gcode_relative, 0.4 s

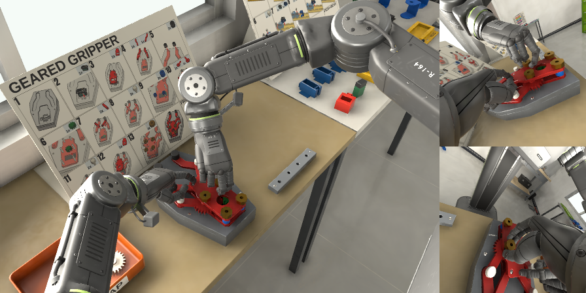R 490 -93 76, 0 0 -100, -81 58 0, 19, tips 13 23 105, 20 55 105, 5 55 105, -8 34 55, -18 33 50. L 540 -15 53, -21 -27 -94, -21 95 -23, 0, tips 28 -65 79, 25 -93 101, 5 -34 54, -8 -31 49, -19 -31 46. Base. Camera 199 316 701, 40 -56 -72, -80 -59 1

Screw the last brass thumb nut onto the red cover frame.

T1 G91 G1 X-0.2 Y-0.4 Z-1.0 A-0.5 B-0.6 C-41.2 S0.1
T1 M100 (thumb) 1.0 5.4 -1.6
T1 M100 (index) -0.8 -3.7 -0.7
T1 M100 (middle) 0.0 -3.5 -1.1
T1 M100 (ring) 0.0 -0.1 -1.7
T1 M100 (little) -0.2 -0.5 -2.2
T2 M100 (index) -0.2 -0.9 -0.4
